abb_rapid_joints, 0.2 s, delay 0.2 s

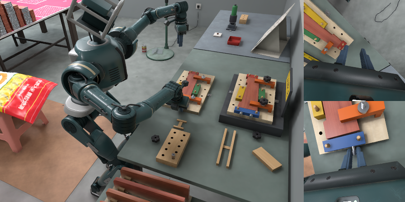R joints 88 33 -95 104 -86 57 -14, 445 -7 807, 5 47 -88, 99 -12 0, 14. L joints 134 77 -106 112 -71 111 -119, 350 379 991, 0 0 -100, -41 91 0, 34. Torso joints 253. Base. Camera 643 -985 1605, -27 75 -60, 95 31 -3
T_ROB_R: MoveAbsJ [88.3,33.1,-94.9,104.5,-86.2,57.3,-13.8], vmax, fine, tool0;
T_ROB_R: g_MoveTo 13.6;
T_ROB_L: MoveAbsJ [134.0,77.5,-106.3,111.5,-71.0,111.3,-119.4], vmax, fine, tool0;
T_ROB_L: g_MoveTo 34.4;
Set_torso [253.3];
Set_base [0.0,0.0,0.0];

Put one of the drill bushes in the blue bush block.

T_ROB_R: MoveAbsJ [88.3,32.7,-94.9,104.2,-86.3,57.3,-13.7], vmax, fine, tool0;
T_ROB_R: g_MoveTo 0.0;
